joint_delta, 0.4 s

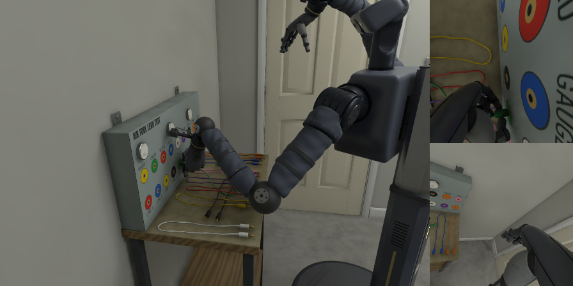R joints 148 19 -86 96 -69 98 -100, 374 2 1340, 0 0 -100, 100 0 0, 96, tips 15 -12 123, 21 106 124, 4 106 125, -13 107 122, -28 104 102. L joints 13 42 12 107 40 -96 162, 542 470 933, 87 -15 -46, 40 -32 86, 5, tips 17 -34 106, 18 -62 108, 6 -44 70, -10 -41 61, -22 -40 55. Torso joints 683. Base. Camera -278 963 1369, 73 -59 -35, -64 -77 -5

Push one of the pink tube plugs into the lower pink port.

R499500499501499499500500 L433577553537637474308508t501506501i499496499m500501504r500500503l500500503 B500500500
